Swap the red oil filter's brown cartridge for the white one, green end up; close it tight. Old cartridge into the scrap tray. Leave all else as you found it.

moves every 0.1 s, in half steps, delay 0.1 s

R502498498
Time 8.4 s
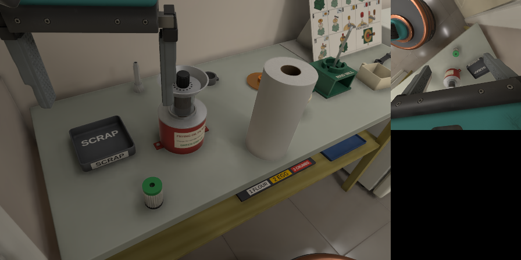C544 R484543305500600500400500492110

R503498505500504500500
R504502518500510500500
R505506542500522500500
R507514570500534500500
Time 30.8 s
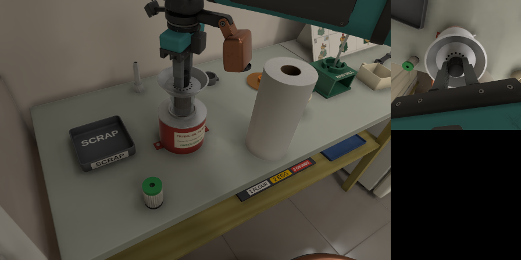C544 R502587379500600500543500590027

R504496499500418500500
R504496499500380500500
R504496499500362500500
R504496499500356500500
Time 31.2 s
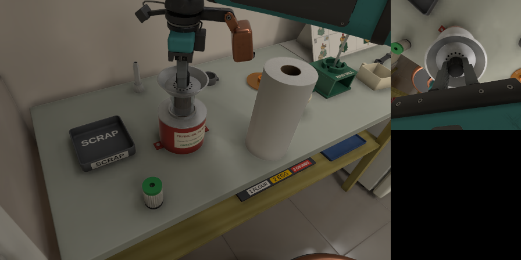C544 R502587379500600500498500600027

R504496499500356500500
R504496499500356500500
R504496499500356500500
R502496500500356500500
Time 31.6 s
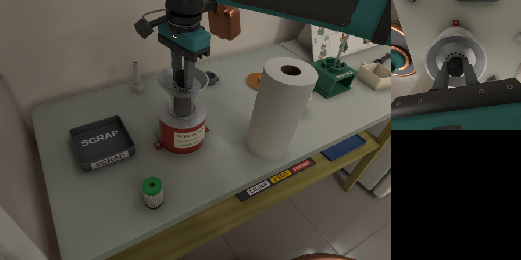C544 R502587379500600500432500573027

R502496500500356500500
R502496500500356500500
R502496500500356500500
R502496500500356500500
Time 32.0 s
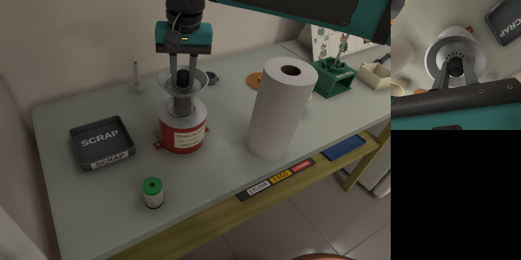C544 R502587379500600500401499488027

R502496500500356500500
R502496500500356500500
R502496500500356500500
R502496500500356500500
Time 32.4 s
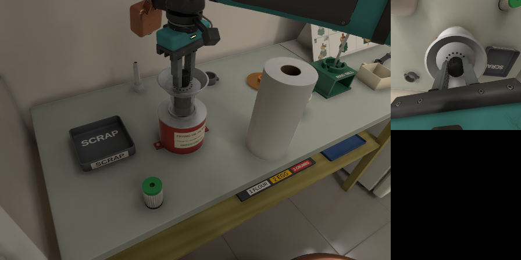C544 R502587379500600499443499418027

R502496500500356500500
R502496500500356500500
R502496500500356500500
R502496500500356500500
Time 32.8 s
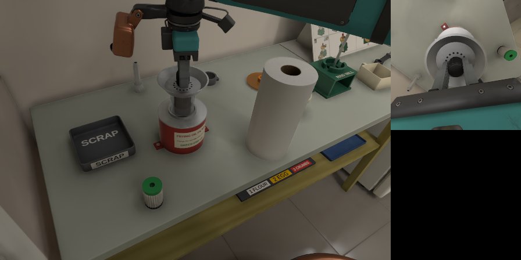C544 R502587379500600499522499403027

R502496500500356500500
R502496500500356500500
R502496498500356500500
R502496498500356500500
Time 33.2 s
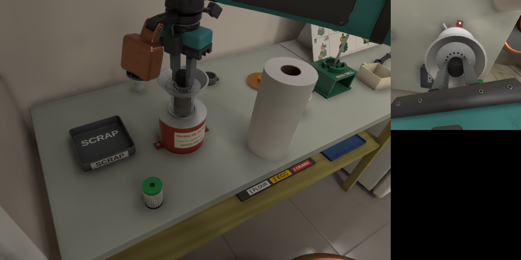C544 R502587379501600500588499452027

R502496498500358500500
R502496498500358500500
R502496498500362500500
R504496499500394500500
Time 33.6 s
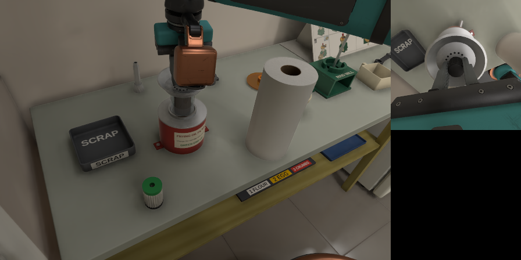C544 R502587379501600500594499533027

R504496499500440500500
hold
hold
hold
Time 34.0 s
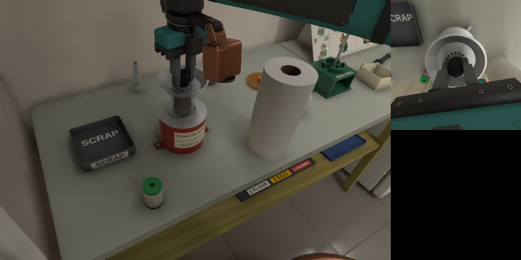C544 R502587379501600500576499564027

hold
R503496497500500500510
R503496497500500500509
hold
hold
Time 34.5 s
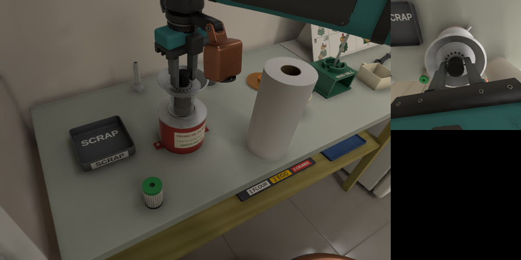C544 R502587379501600500576499565036

R500498500500518500500
R502498500500562500500
R502498498500604500500
R503498497500632502500
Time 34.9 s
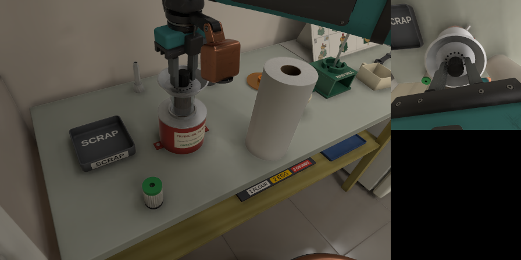C544 R502587379501600500583499556036

R502496498500640502500
R502496498500642502500
R502496498500642500500
R502498498500642500500
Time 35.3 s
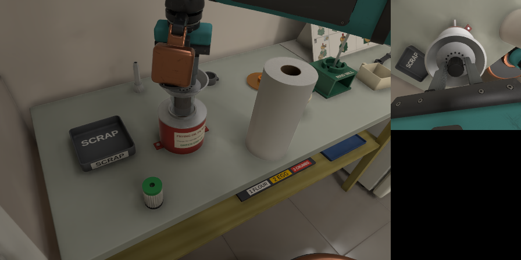C544 R502587379500600500598500481036

R503498497500642500500
R503498497500642502500
R503496497500642502500
R502496500500642502500
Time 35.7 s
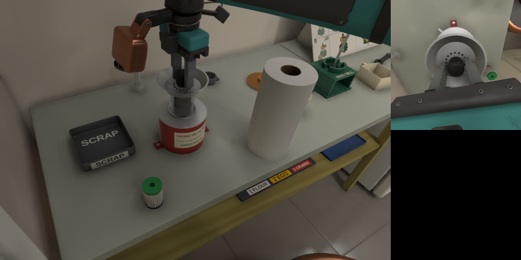C544 R502587379501600499551499414036

R502496500500642500500
R502498500500642500500
R502498498502642500500
R502498498502642500500
